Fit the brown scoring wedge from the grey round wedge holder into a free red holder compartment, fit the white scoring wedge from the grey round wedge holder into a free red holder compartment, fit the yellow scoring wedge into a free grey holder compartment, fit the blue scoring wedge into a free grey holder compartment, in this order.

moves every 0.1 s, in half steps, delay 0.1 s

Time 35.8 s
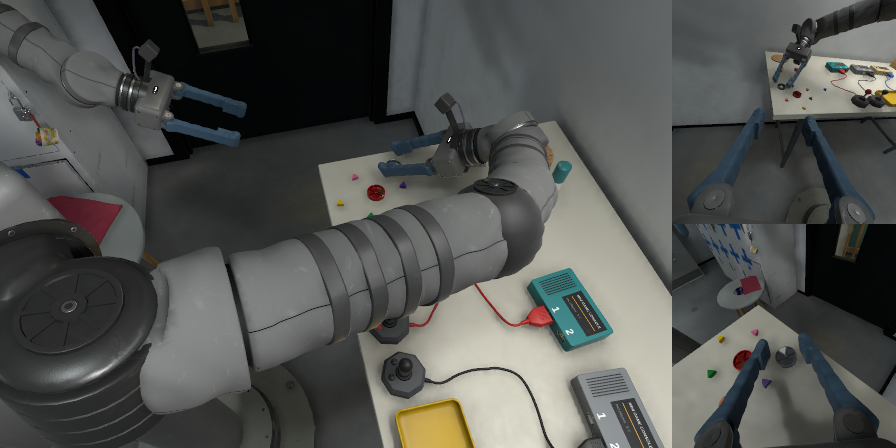C557 R519677401426556538546500589046e535600310 L449648400591541497496500400060e320579424

R500518500
R500516500
R500510500
hold
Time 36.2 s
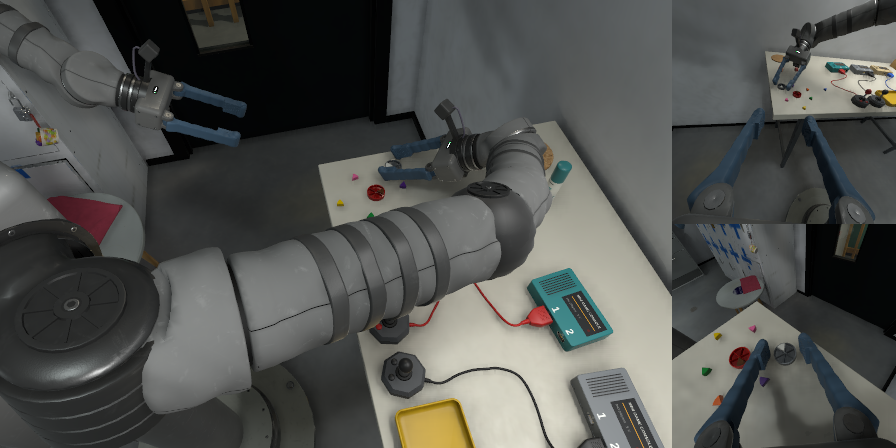C557 R519679401426555538546500589046e534602311 L449648400591541497496500400060e320579424

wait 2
R500506500501500498490
R500506500501500498490
R500506500501500498490
hold
R499506502501500498493
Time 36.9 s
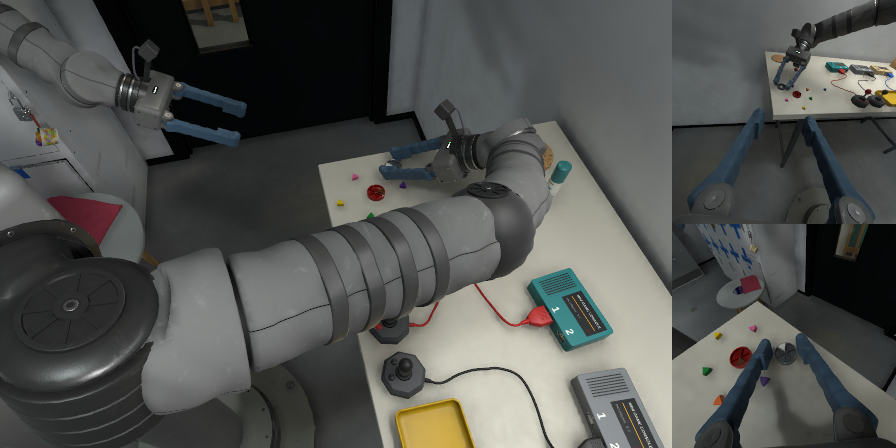C557 R519679401426555538546500589036e534602311 L449648400591541497496500400060e320579424

hold
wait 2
R500502500
R500496500
R502494501499502497500
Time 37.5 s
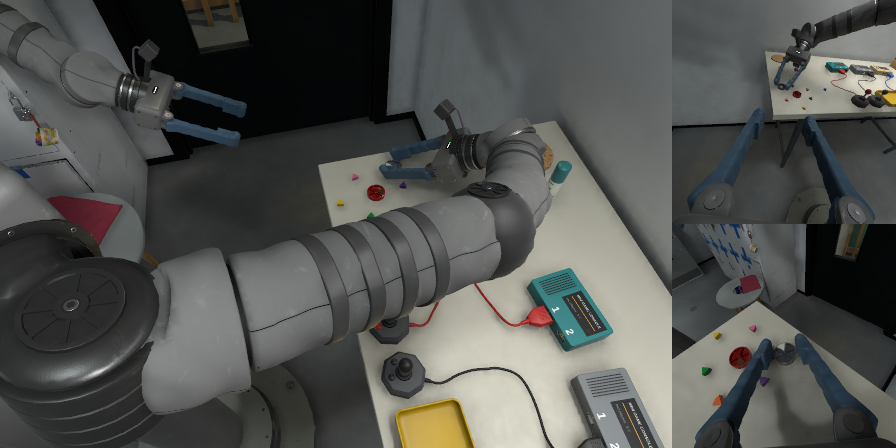C557 R519679401426556538546500589035e534602311 L449648400591541497496500400060e320579424

R504494502498510499500
R507496503500522500500
R509498504500534500500
R511498505500542500500
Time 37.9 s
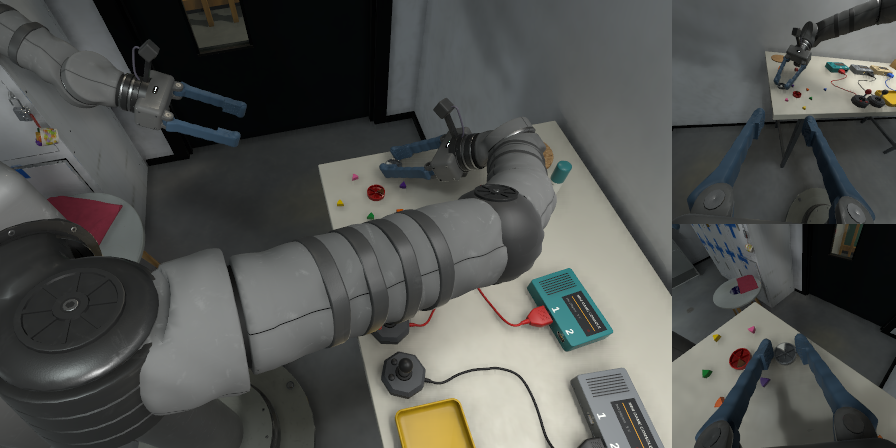C557 R519679401429557541550500587035e536601308 L449648400591541496496500400060e320579424

R513498505500548500500e529482421
R515496506502550501500
R515498506502550501500
R516498504502550501500
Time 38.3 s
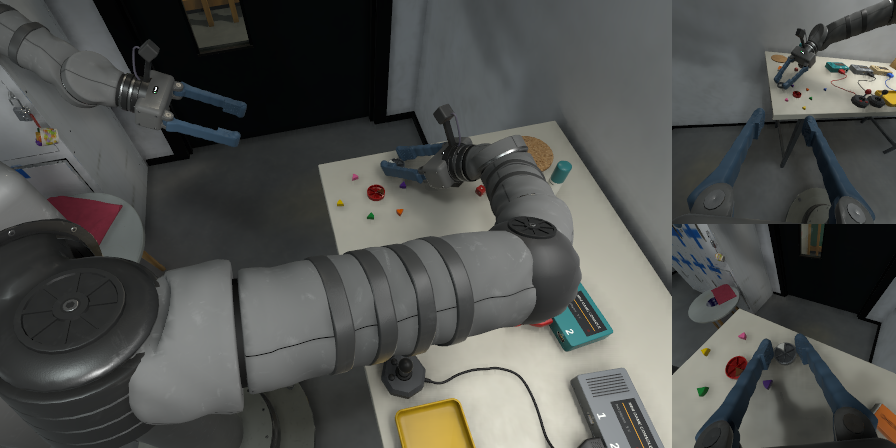C557 R522679402443557559572500569035e542598293 L449648400591541496496500400060e320579424

R516498504500550500500
R516498504500550500500
R516498504500550500500
R514500504500550500500
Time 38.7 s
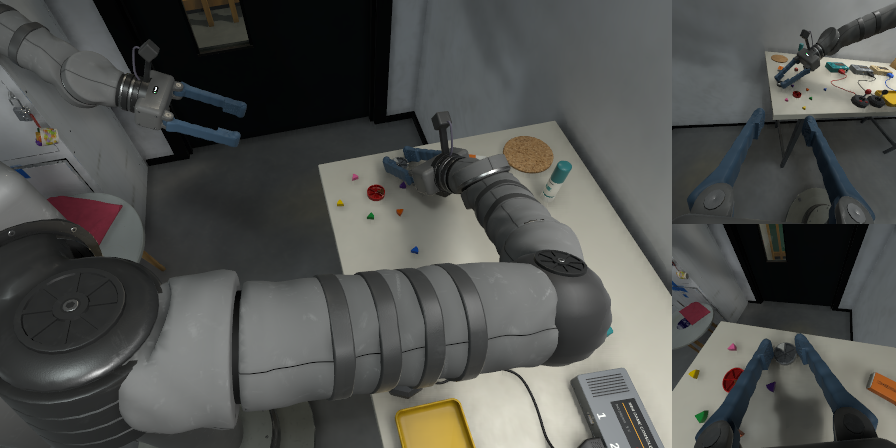C557 R524678403461557573588500547035e543596285 L449648400591541496496500400060e320579424

R516500503501550498500
R514500504501548498500
R516500504501546498500
R513500501500540500500
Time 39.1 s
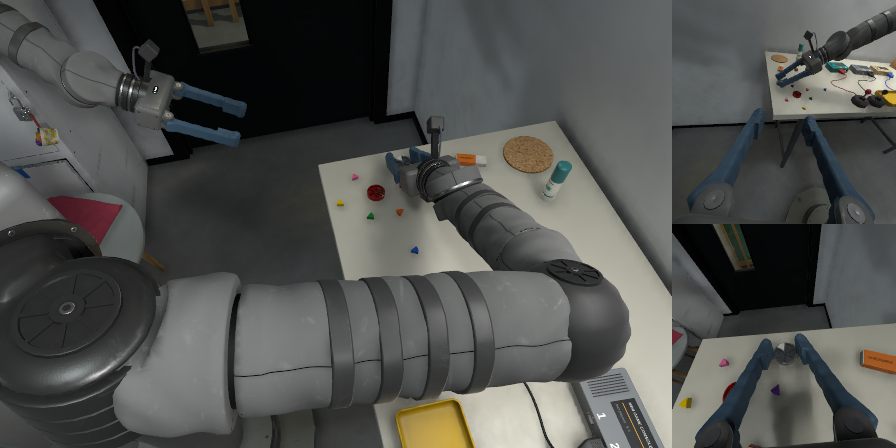C557 R526678404483557581598500521035e544593283 L449648400591541496496500400060e320579424

R511500500500530500500
R508502501500520500500
R504506502
R502508501
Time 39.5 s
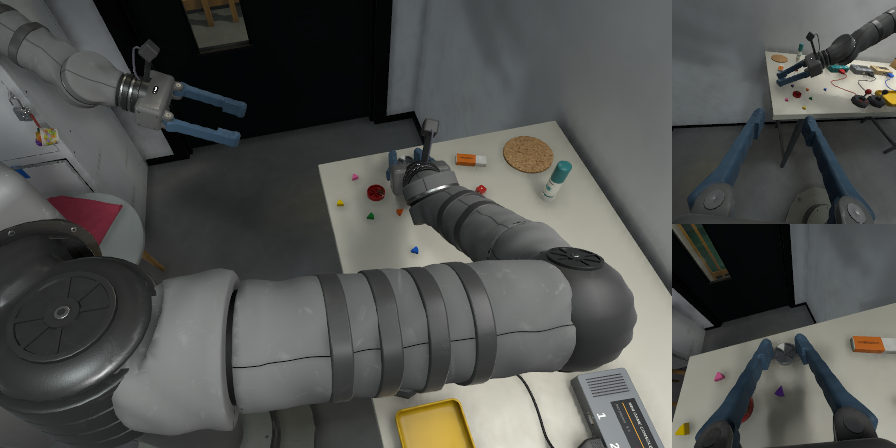C557 R528678404495557582600500506035e544591285 L449648400591541496496500400060e320579424

R500506500500502500500
hold
R500500500
hold
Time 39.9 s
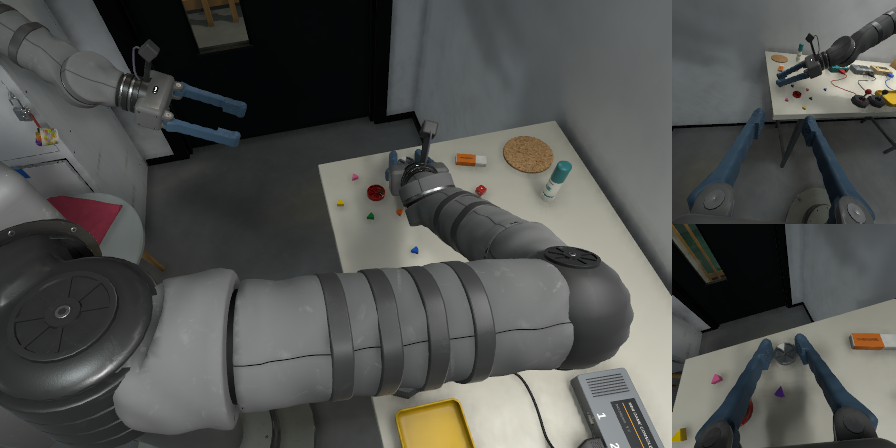C557 R528679404497556582600500503035e544592285 L449648400591541496496500400060e320579424

hold
R500500500500500500510
R500500500500500500509
hold
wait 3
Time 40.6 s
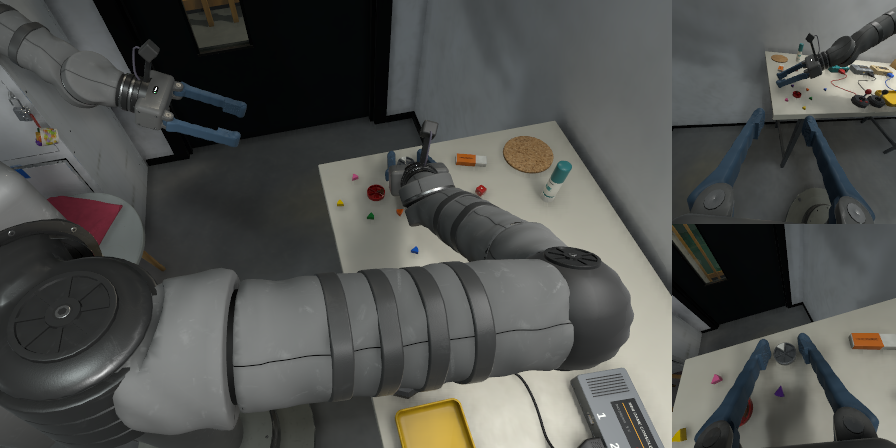C557 R528679404497556582600500503044e544592285 L449648400591541496496500400060e320579424

R500498500
R500494500
R500486500
R500482500
R498480504504496502500
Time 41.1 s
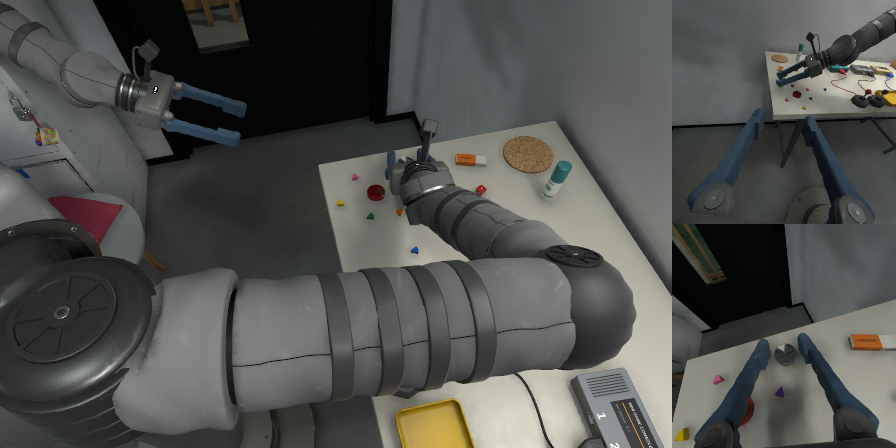C557 R528678404497556583600500503044e544591285 L449648400591541496496500400060e320579424

R496482509508488501500
R492486514516478503500
R490488518523470503500
R491492516527464503500e469628444
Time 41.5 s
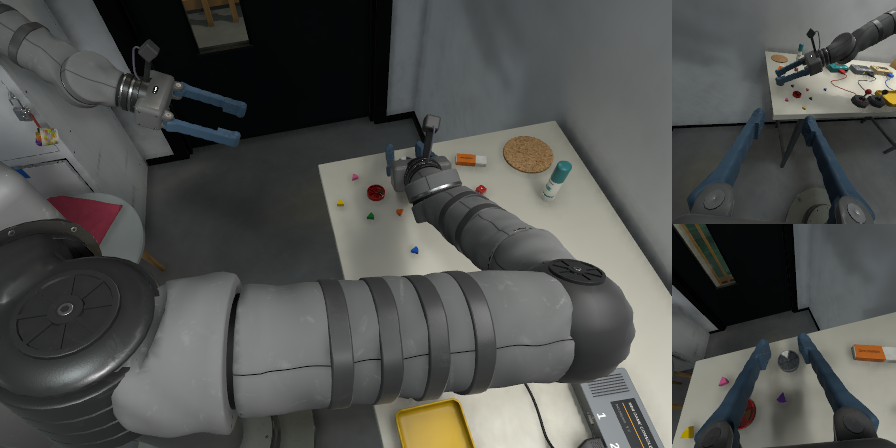C557 R526675406490552585599501511044e544593283 L449648400591541496496500400060e320579424

R496496516529462503500
R499498513528464505500
R499500508524472506500
R498502506517482505500
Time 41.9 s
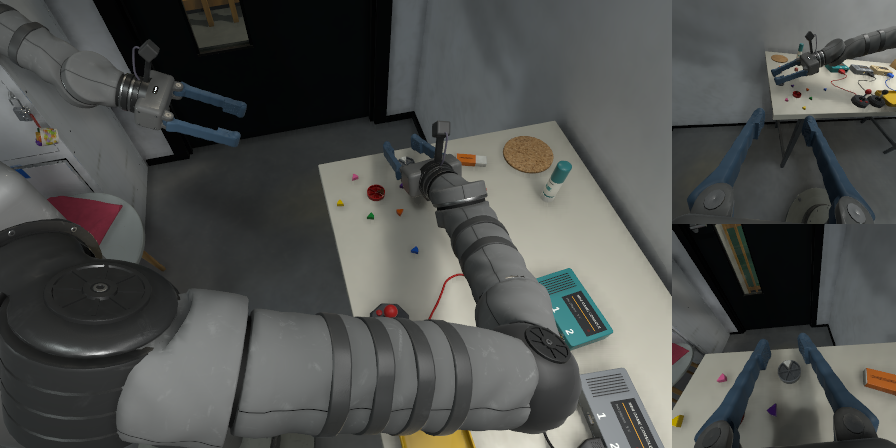C557 R525675409469538587594500533044e538616276 L449648400591541496496500400060e320579424

hold
R499500502506496502500
hold
hold
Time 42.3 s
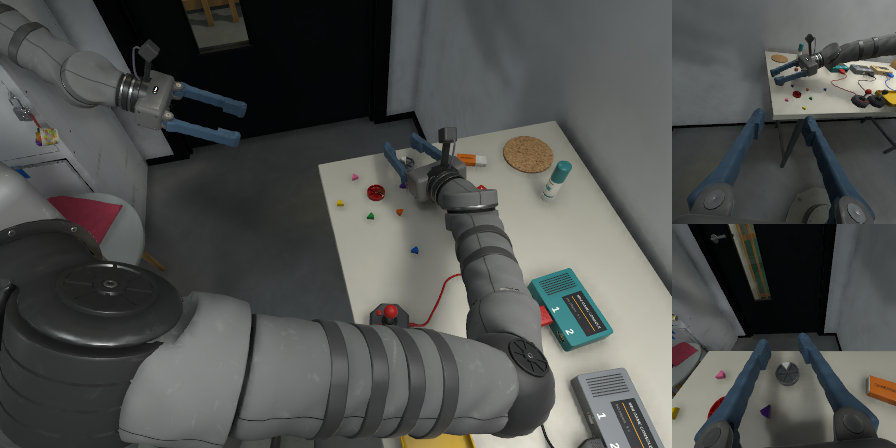C557 R525675409465534588593500537044e536619276 L449648400591541496496500400060e320579424

hold
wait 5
R497502501500498500476
R497506503
R497510503
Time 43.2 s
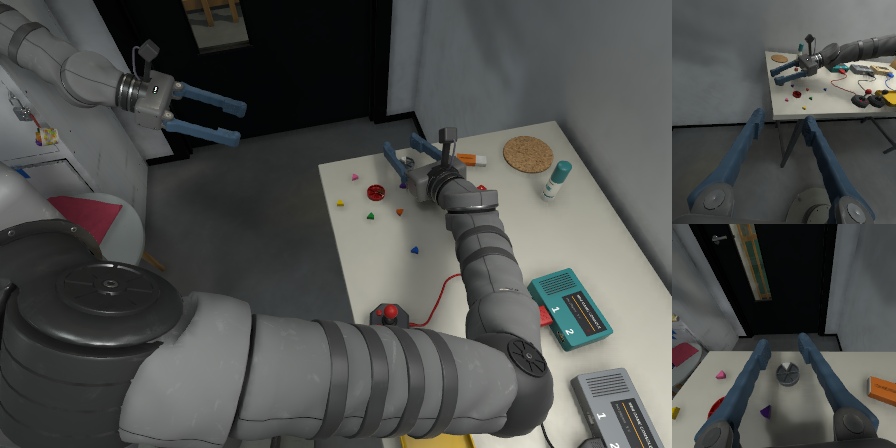C557 R525675409464533587593500538044e536620277 L449648400591541497496500400060e320579424

R499514502
R500516500
R500516500
R500516500
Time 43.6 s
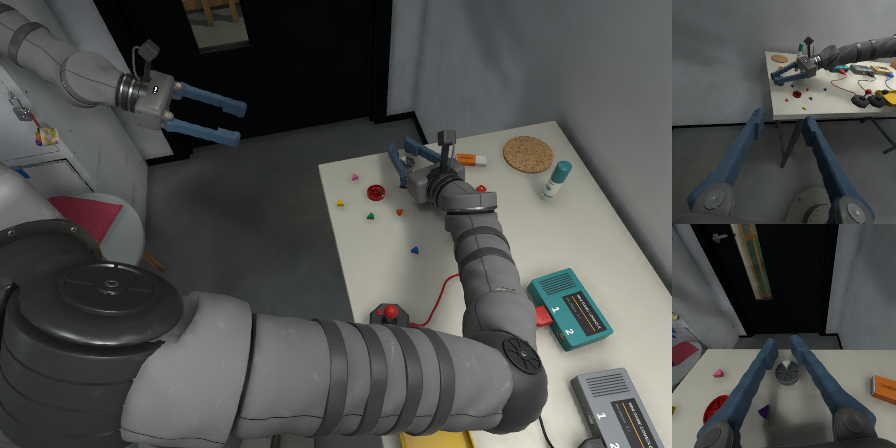C557 R525677409464533587593500538020e535622277 L449648400591541497496500400060e320579424

R500514500
R500510500
R500506500
hold
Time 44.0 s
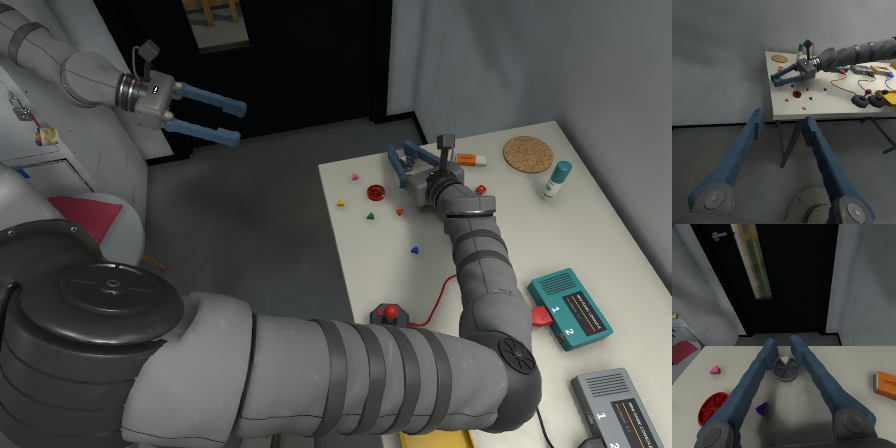C557 R525679409464533587593500538020e534623278 L449648400591541496496500400060e320579424

hold
R500500500
R501498498498500499500
hold
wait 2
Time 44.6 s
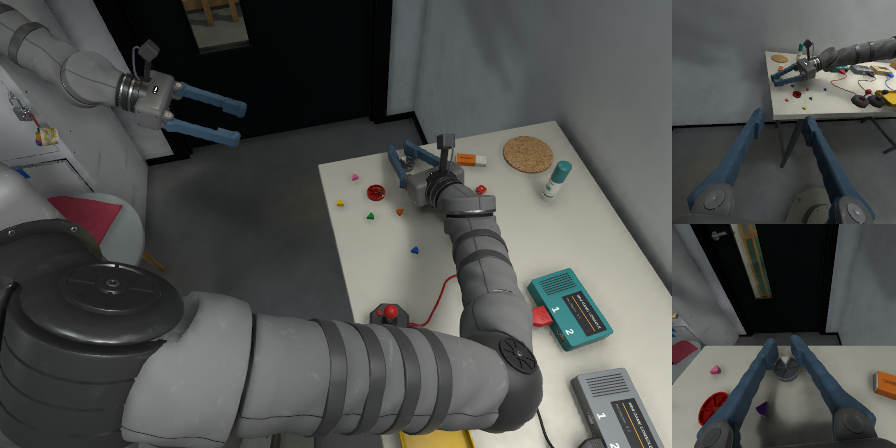C557 R525679409464534587593500538020e535622278 L449648400591541496496500400060e320579424

hold
R500498500500500500480
hold
hold
hold
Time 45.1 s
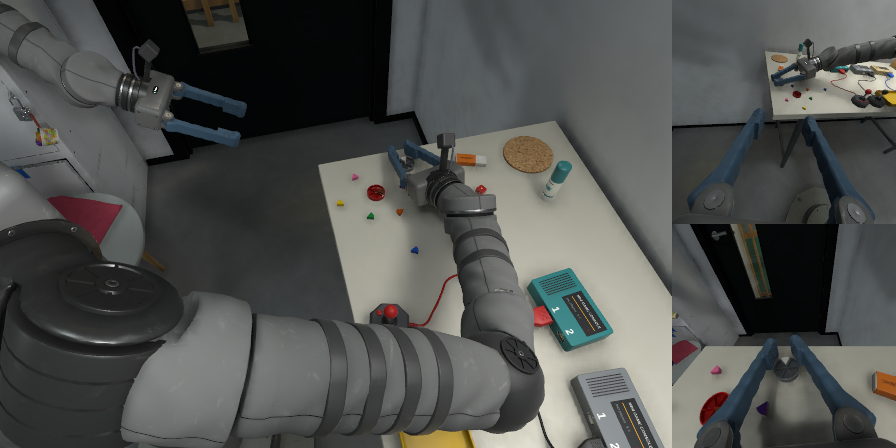C557 R525679409464534587593500538019e535622278 L449648400591541496496500400060e320579424

hold
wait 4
R500498500
R500494500
R500488500
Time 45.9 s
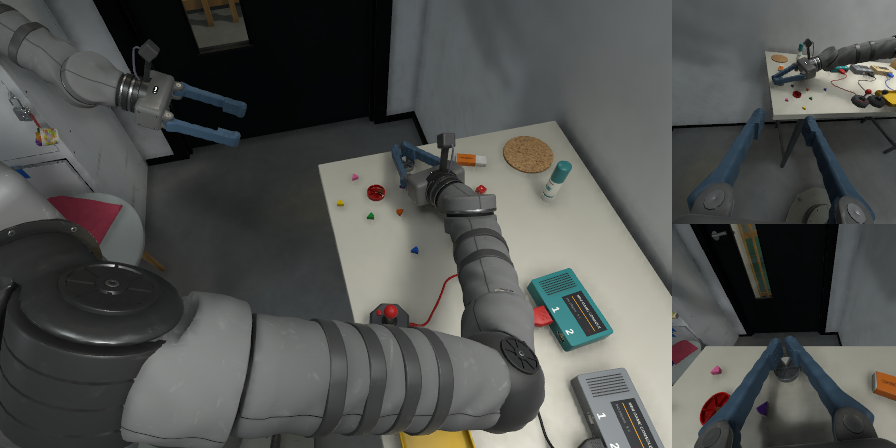C557 R525678409464534587593500538004e535622277 L449648400591541496496500400060e320579424

R500486500
R500484500
R500488500
R500492500
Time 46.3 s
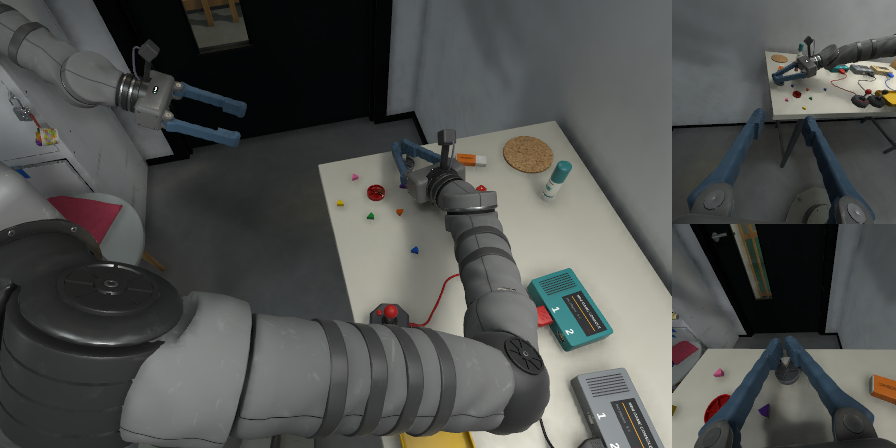C557 R525676409464534587593500538004e536620277 L449648400591541496496500400060e320579424

hold
hold
hold
R494500493
R488500486
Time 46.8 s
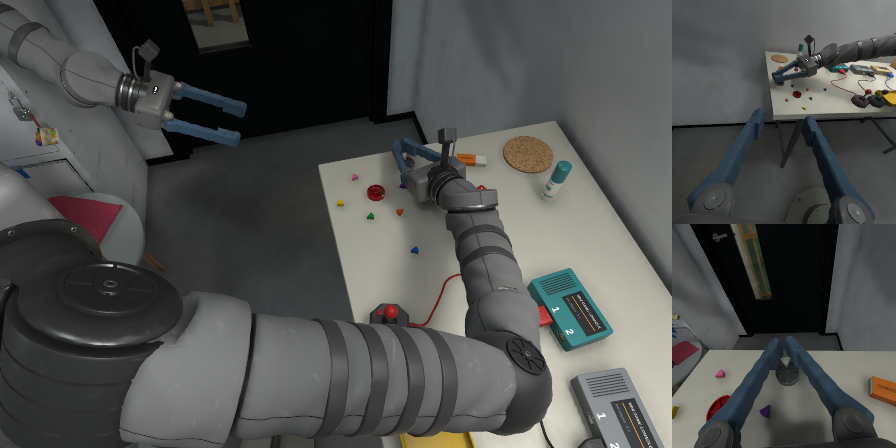C557 R525676409464534587593500538004e536620277 L449648400591541496496500400060e320579424

R477498477500498500500
R469498470
R459498459
R452500449500498500500
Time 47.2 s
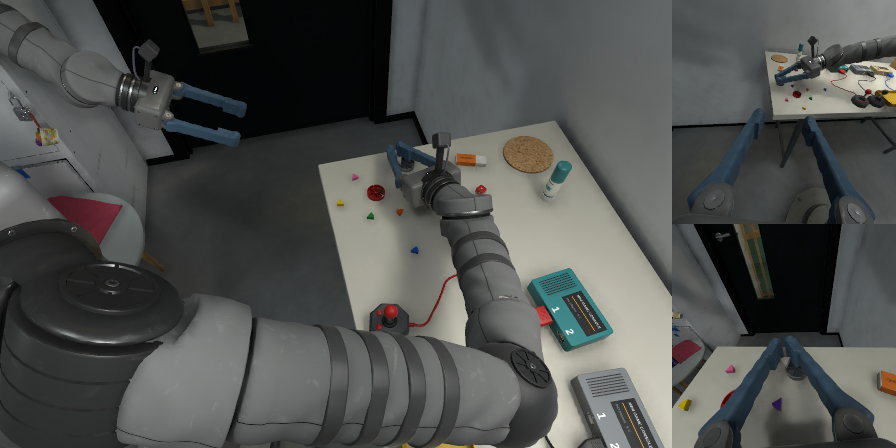C557 R520675405464534587592500538004e536619272 L449648400591541496496500400060e320579424

R448500448
R448500448
R455500453
R461500460502498501500
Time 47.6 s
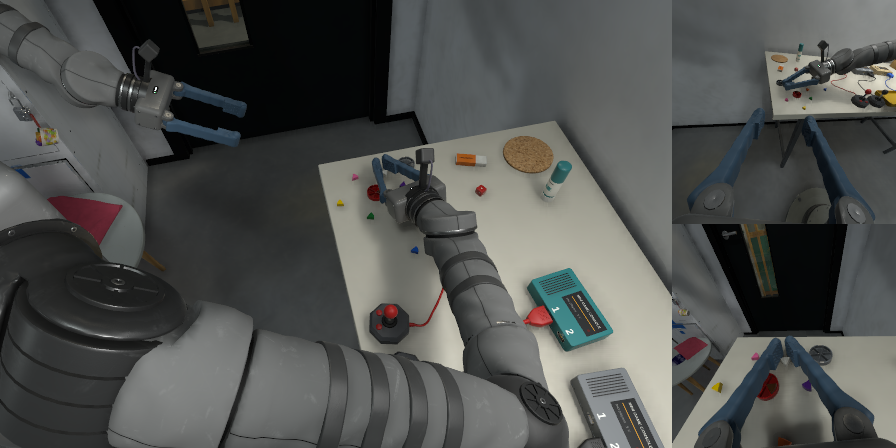C557 R513675397464534587592500539004e536619265 L449648400591541496496500400060e320579424

R471502471
R480500481500498500500
R488500488
hold
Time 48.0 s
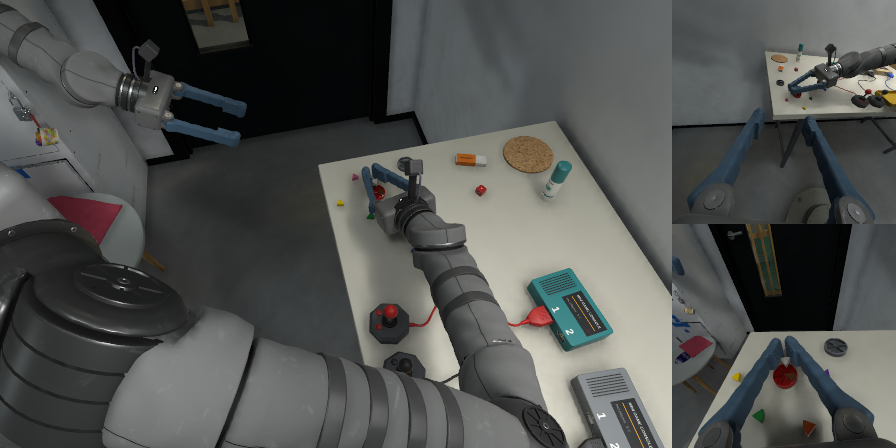C557 R508675392463534586592500539004e536619260 L449648400591541496496500400060e320579424

hold
hold
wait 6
R500504500
R500506500
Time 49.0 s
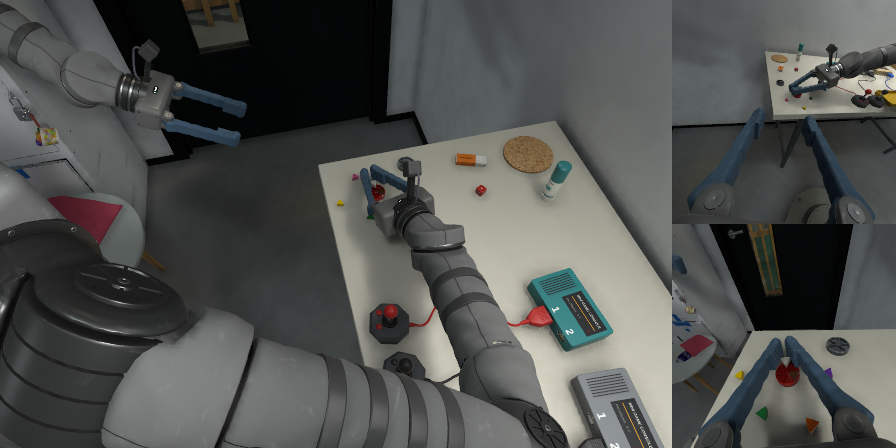C557 R508676392463534586592500540004e536618260 L449648400591541496496500400060e320579424

R500510500
R500510500
R500508500
R501508498
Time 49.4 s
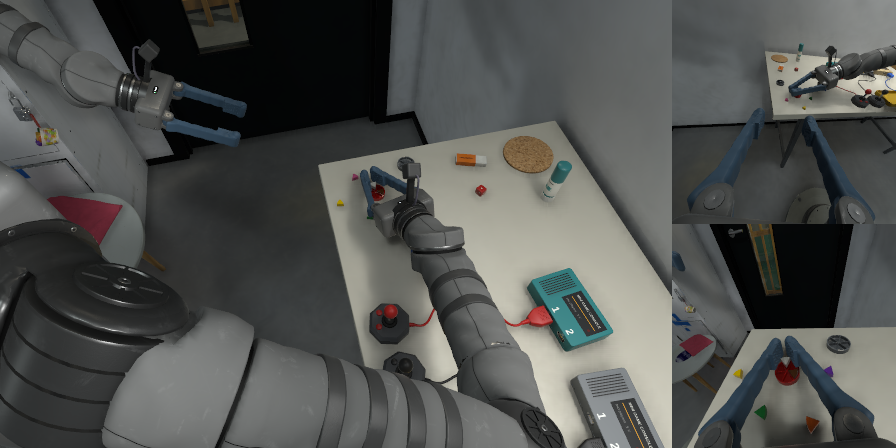C557 R508677392463534586592500540004e535620260 L449648400591541496496500400060e320579424

R501508498
R501512498
hold
hold
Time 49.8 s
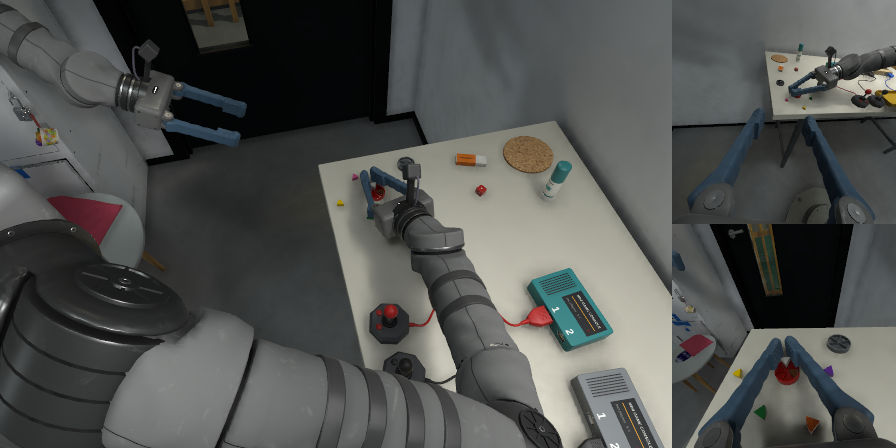C557 R508677392463534586592500540004e535620260 L449648400591541497496500400060e320579424

hold
R500500500
R500490500499502502500
R500488500
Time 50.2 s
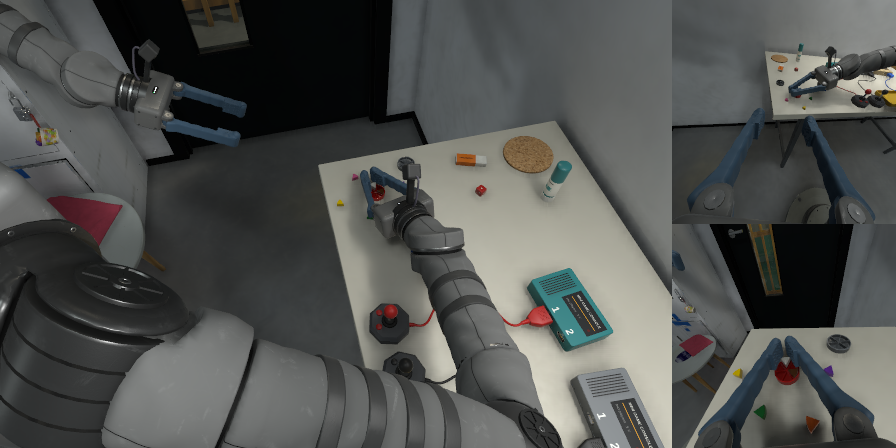C557 R508677392463534586592500540004e535620260 L449648400591541497496500400060e320579424

hold
hold
hold
R502498501
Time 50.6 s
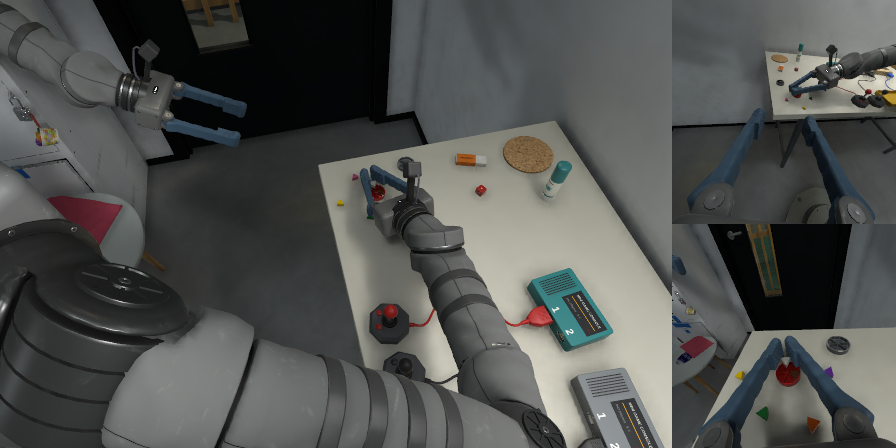C557 R508676392463534587592501539004e535619259 L449648400591541496496500400060e320579424

hold
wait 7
R499504497
R499506497499498497500
R498508499
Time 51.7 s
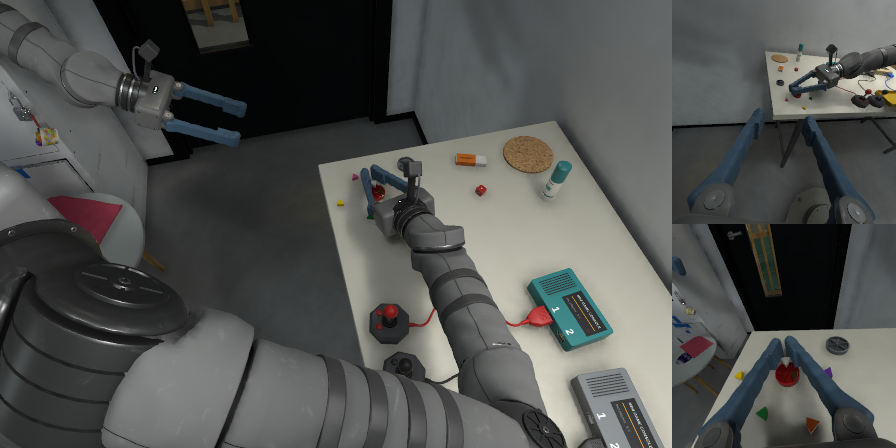C557 R508676392463534587592500539004e535619259 L449648400591541496496500400060e320579424

R500510500
R500510500
R500508500
R500508500
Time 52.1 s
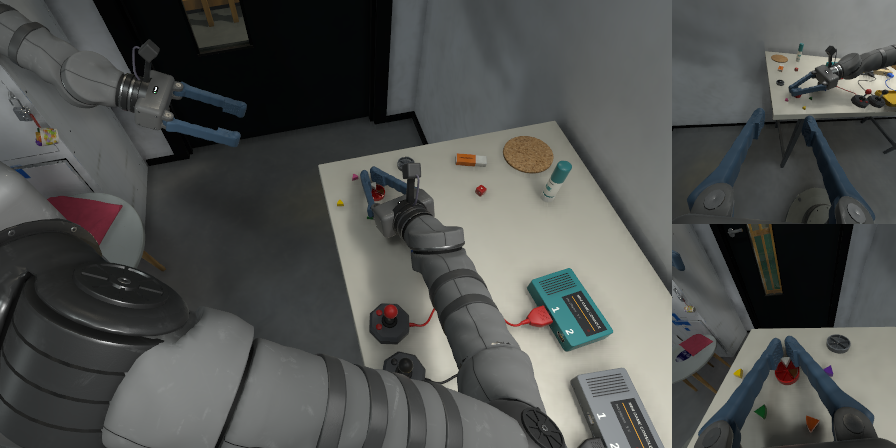C557 R508677392463534586592500540004e535620260 L449648400591541497496500400060e320579424

R500510500
hold
hold
R500502500
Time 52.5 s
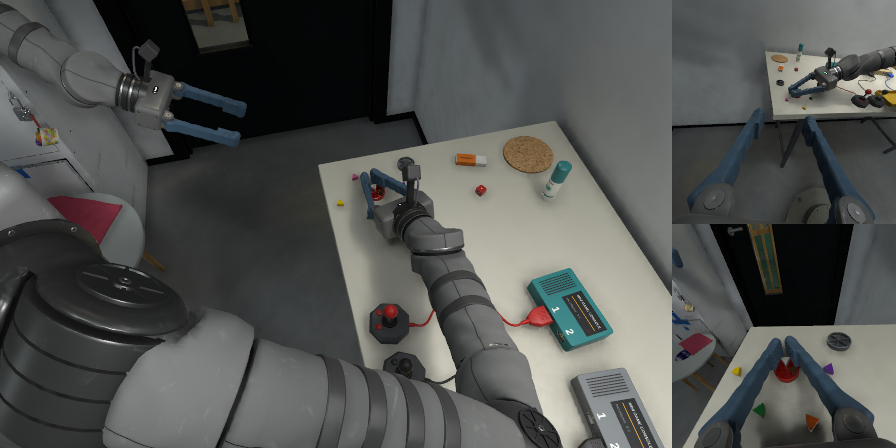C557 R508678392463534586592500540004e535620260 L449648400591541496496500400060e320579424

hold
hold
R500500500500500500514
hold
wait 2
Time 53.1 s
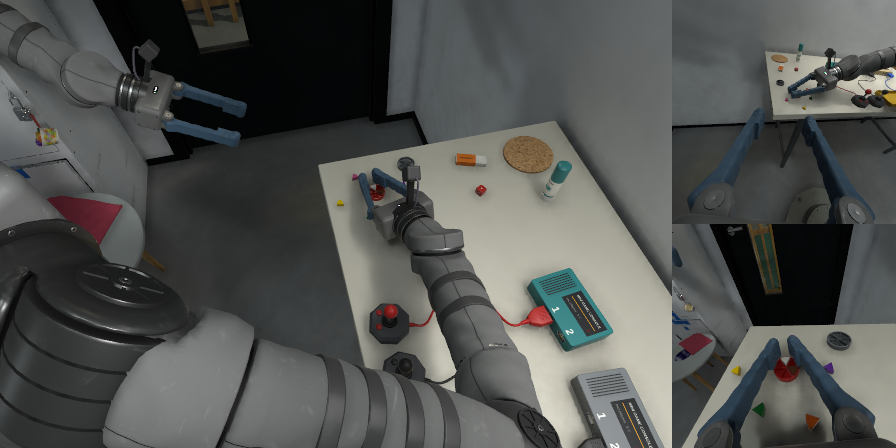C557 R508679392463534586592500540020e535620260 L449648400591541496496500400060e320579424

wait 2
R500498500
R500492500
R500486500
R500482500
R498482499499494502500
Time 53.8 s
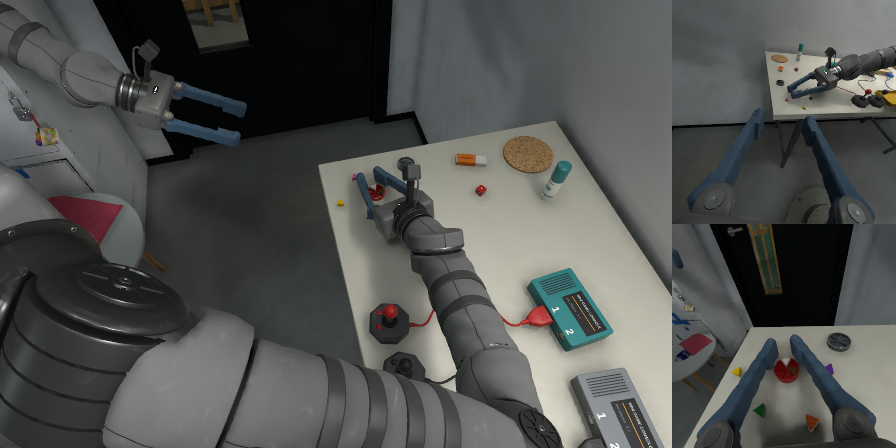C557 R508677392463534586592500540020e535619260 L449648400591541496496500400060e320579424

R493486495496486498500e516470513
R486488492494476498500e521462526
R481490488491466496500e524456536
R478490486490460494500
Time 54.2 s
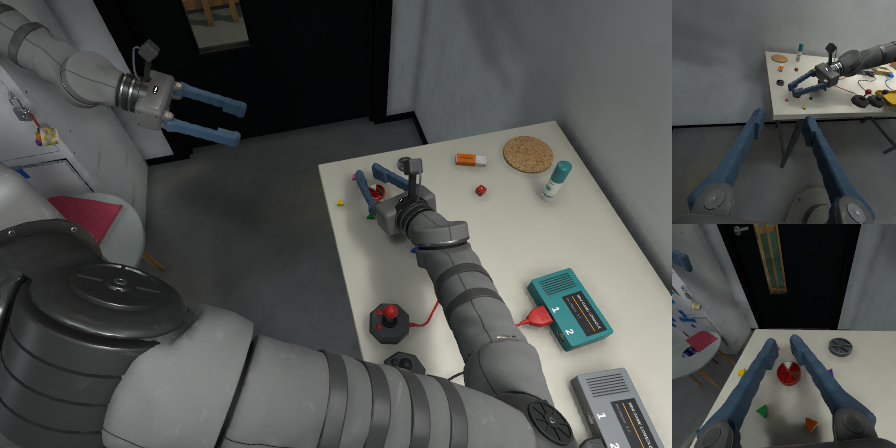C557 R507675391456536582588500547020e538614263 L449648400591541497496500400060e320579424

R478492484488456493500
R477494484489454491500
R477494482489454491500
R477494482489454491500
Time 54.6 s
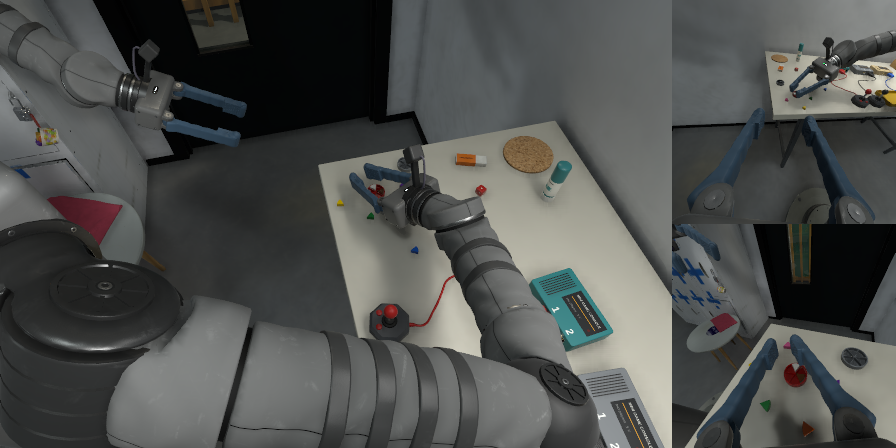C557 R503674388440542568574500567020e541609270 L449648400591541497496500400060e320579424

R477496482489454489500
R477498484489454489500
R477500482490454487500
R475502481492454488500
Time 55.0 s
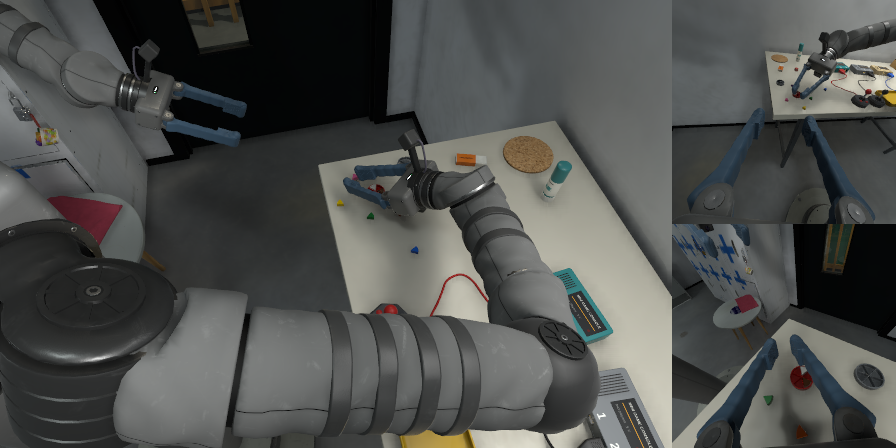C557 R500673386429549551558500581020e541607277 L449648400591541497496500400060e320579424

R475504481492454488500
R477506482495454487500
R477508482495454487500
R477508482495454487500
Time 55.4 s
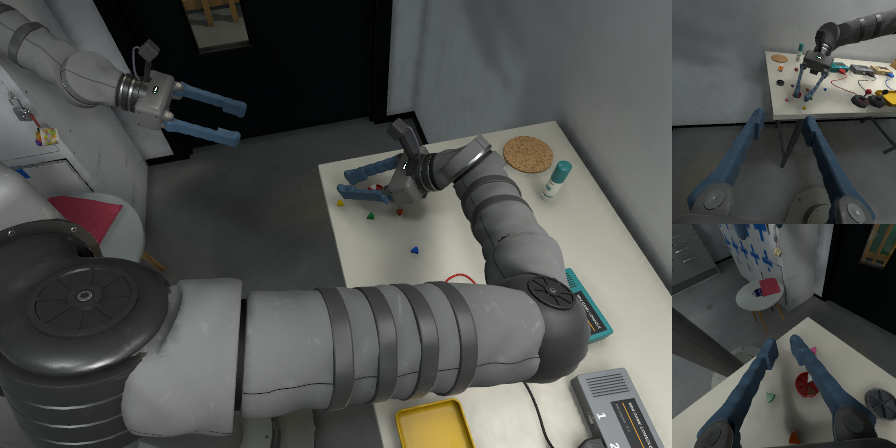C557 R496674383422555530536500593020e541605287 L449648400591541497496500400060e320579424

R477508482495454487500
R481508483497460488500
R484508487498466488500
R489506489499476493500
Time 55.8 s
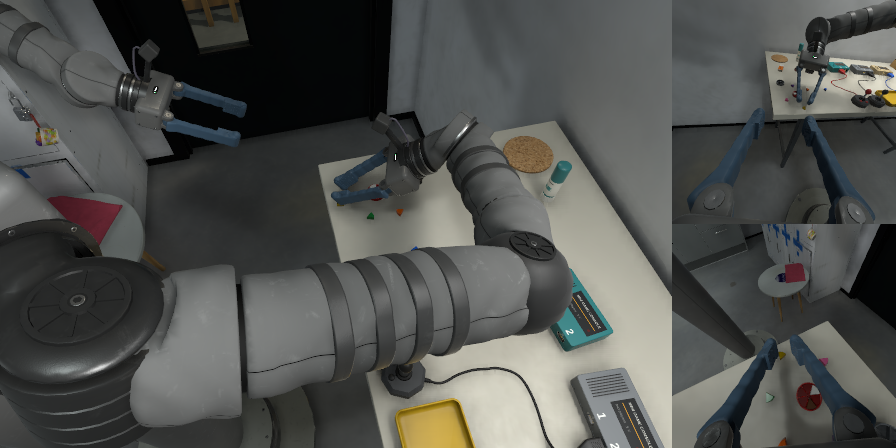C557 R492675380422561509511500599020e539602297 L449648400591541497496500400060e320579424

hold
hold
hold
hold
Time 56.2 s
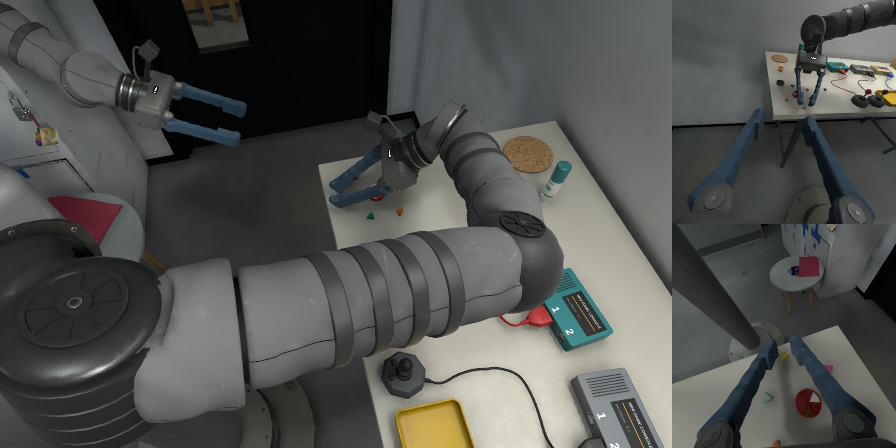C557 R491676378423564501501500600020e538601301 L449648400591541496496500400060e320579424

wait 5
R500508500501500498500
R500514500
R500520500501502498500
R500520500
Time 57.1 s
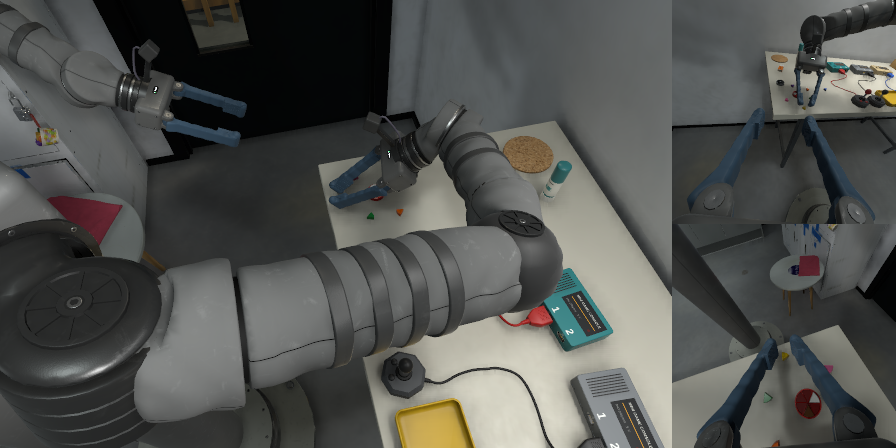C557 R491676378423564501501500600020e538602301 L449648400591541496496500400060e320579424

R500516500
hold
R500504500
hold
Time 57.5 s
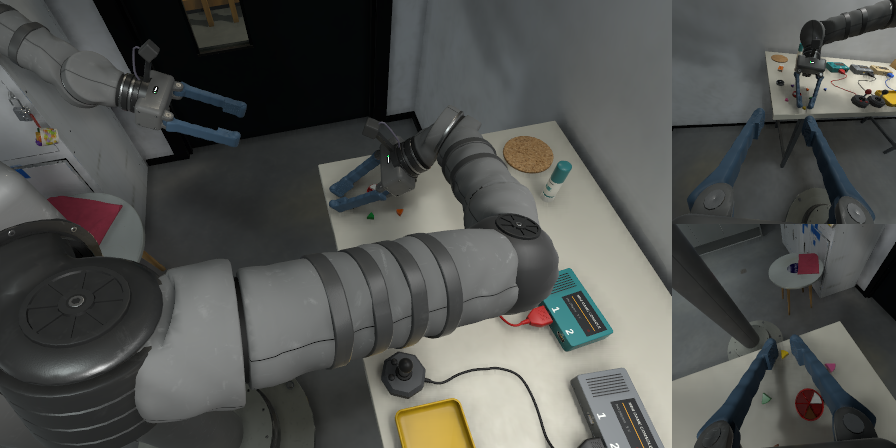C557 R491679378424564501502500600020e538603301 L449648400591541497496500400060e320579424

hold
hold
R500502500500498500500
hold
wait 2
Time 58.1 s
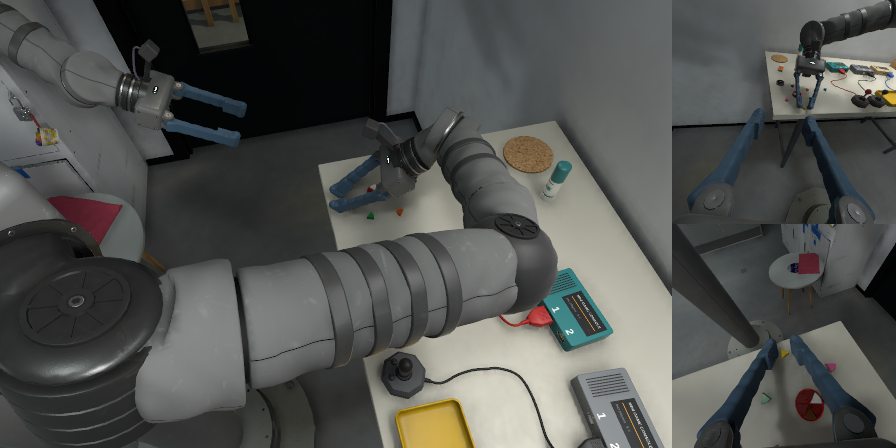C557 R491679378424564501501500600020e538603302 L449648400591541497496500400060e320579424

R500500500500500500488
hold
hold
hold
hold
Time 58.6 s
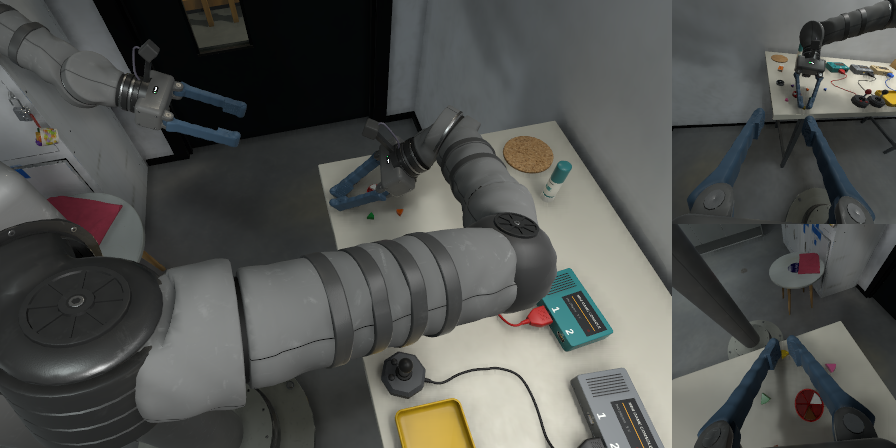C557 R491680378424564501501500600011e538603302 L449648400591541496496500400060e320579424

hold
R500498500
R500496500
R500490500
R500484500
R500482500
R500486500
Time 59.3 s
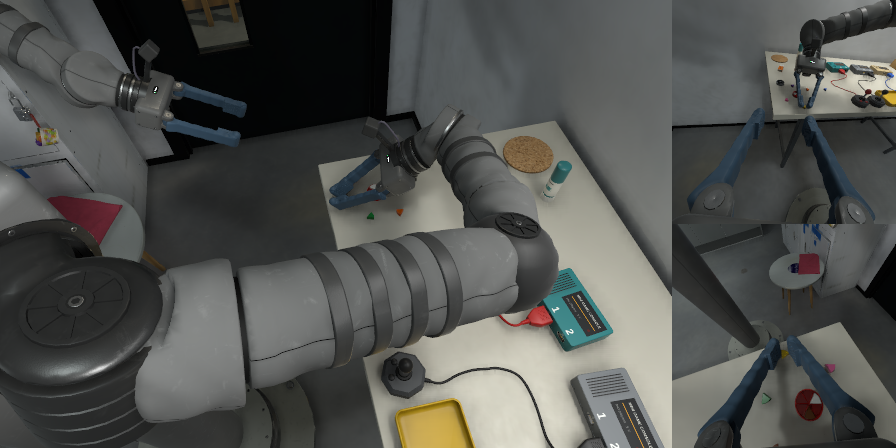C557 R491678378424565501501500600011e538602301 L449648400591541496496500400060e320579424

R500492500
hold
hold
hold
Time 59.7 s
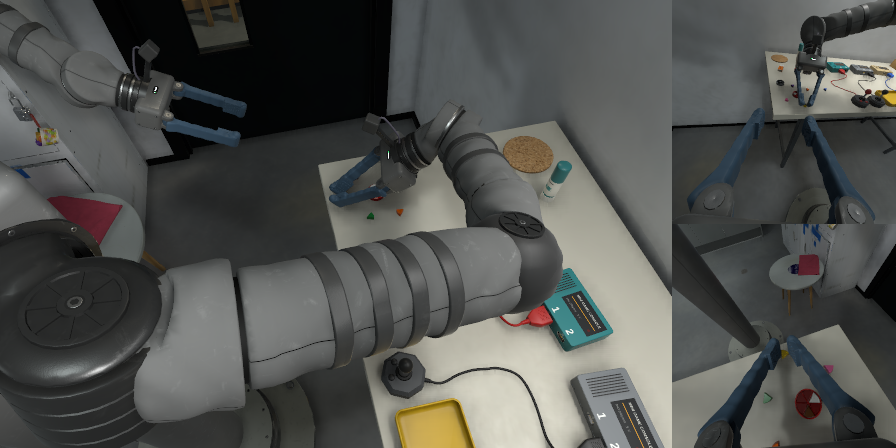C557 R491676378424565501501500600011e538602301 L449648400591541496496500400060e320579424

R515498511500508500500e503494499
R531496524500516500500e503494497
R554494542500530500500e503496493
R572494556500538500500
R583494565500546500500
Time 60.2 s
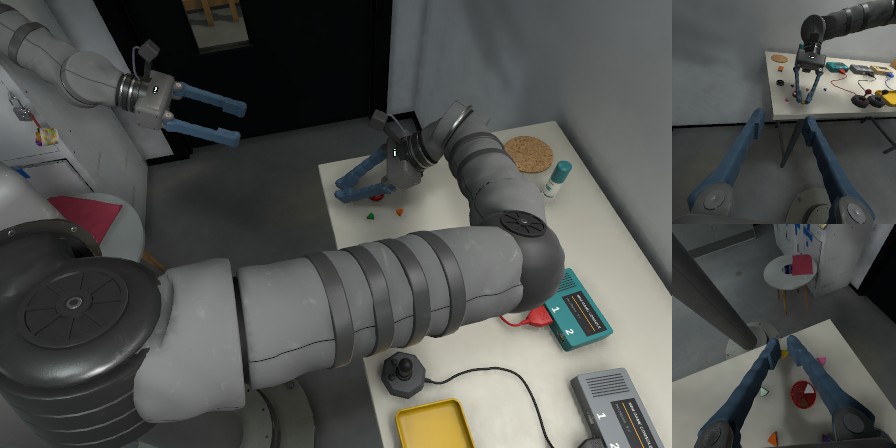C557 R495676382424565506508500600011e539601301 L449648400591541497496500400060e320579424

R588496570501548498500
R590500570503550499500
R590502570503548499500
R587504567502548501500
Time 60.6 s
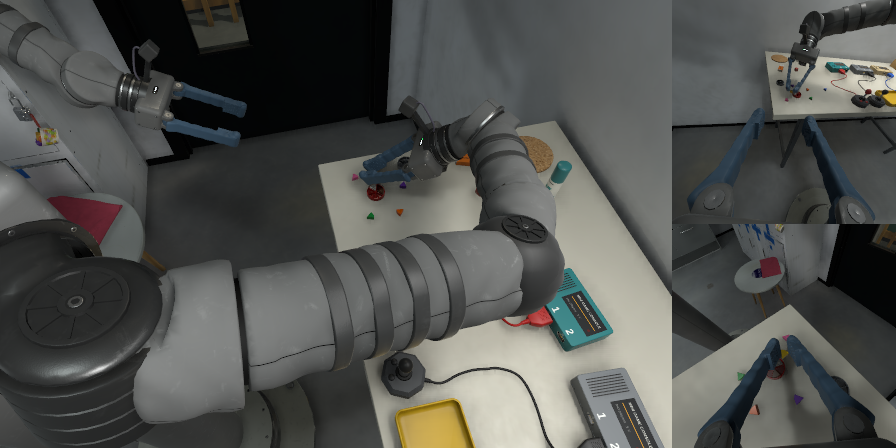C557 R510675394429565528537500593011e538603300 L449648400591541497496500400060e320579424

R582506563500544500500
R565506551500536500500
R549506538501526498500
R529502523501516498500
